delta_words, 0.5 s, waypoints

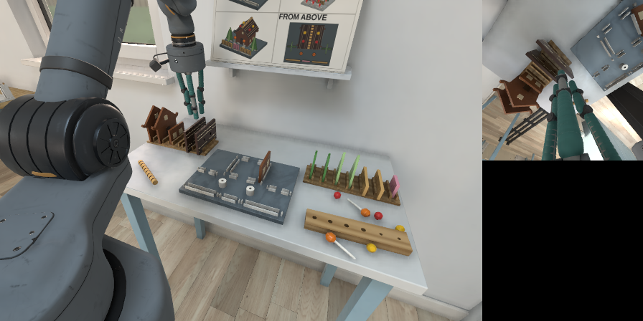R -144 272 682, 4 99 10, 93 0 -36, 27. Base. Camera 1248, 1 56 83, 100 -1 0

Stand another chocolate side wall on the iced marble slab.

R left 88 down 22 away 62 ccw 1 B500500500
